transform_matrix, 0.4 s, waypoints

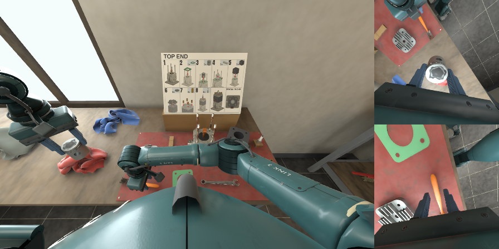R 301 168 42, 0 0 -100, -99 13 0, 34. L 337 362 262, 1 -1 -100, -63 78 -1, 49. Base. Head 0 46. Camera 110 0 591, 70 0 -72, 0 -100 0
right matrix: -0.132 -0.991 0.003 0.301 -0.991 0.132 -0.004 0.168 0.003 -0.003 -1.000 0.042; gripper: 0.034
left matrix: -0.779 -0.627 0.006 0.337 -0.627 0.779 -0.007 0.362 0.000 -0.009 -1.000 0.262; gripper: 0.049
base: 0.000 0.000 0.000
head: -0.001 0.801

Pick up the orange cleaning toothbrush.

right matrix: -0.131 -0.991 0.004 0.302 -0.991 0.131 -0.001 0.169 0.001 -0.004 -1.000 0.010
left matrix: -0.779 -0.626 0.006 0.337 -0.626 0.779 -0.008 0.362 0.000 -0.009 -1.000 0.263; gripper: 0.038
